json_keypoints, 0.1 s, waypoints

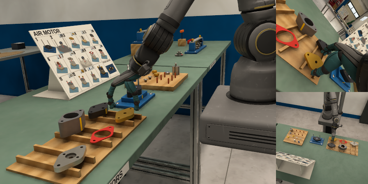R 397 157 49, 0 0 -100, 100 1 0, 65, tips 12 0 104, 18 78 105, 4 78 105. Base. Camera 50 783 306, 41 -86 -29, -91 -42 -5
{"arm": {"points": [397.1, 157.5, 169.1, 354.4, 157.0, 49.2, 439.5, 157.6, 49.1], "thumb": [12.2, 0.0, 104.2], "index": [18.2, 77.8, 105.4], "middle": [3.8, 77.7, 104.9]}, "base": [0.0, 0.0, 0.000]}

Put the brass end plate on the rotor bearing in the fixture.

{"arm": {"points": [397.0, 157.4, 148.2, 354.0, 156.3, 28.3, 439.2, 157.2, 28.0], "thumb": [12.3, 0.1, 104.2], "index": [18.1, 78.0, 105.4], "middle": [3.8, 77.9, 104.9]}, "base": [0.4, 0.1, -0.001]}
